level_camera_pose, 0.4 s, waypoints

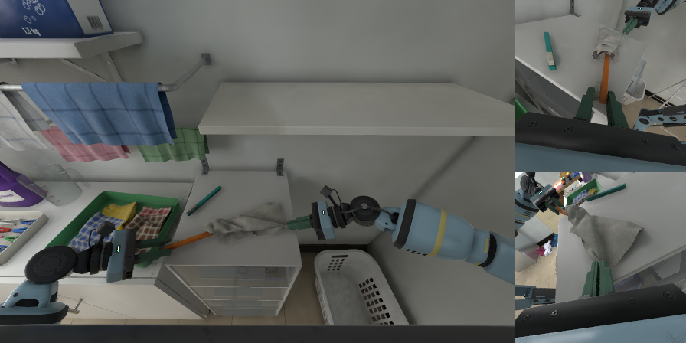R 109 496 284, -88 47 7, 20 22 95, 2. L -256 486 209, 81 46 36, 41 0 -91, 22. Base. Head 0 43. Camera 1398, 0 68 73, 100 0 0
R527624321412547507520522595002 L436621302581546536541500409022 B500500500 E500500

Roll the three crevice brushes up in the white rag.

R528624321412547507520522595005 L434621302581546536541500409000 E499500
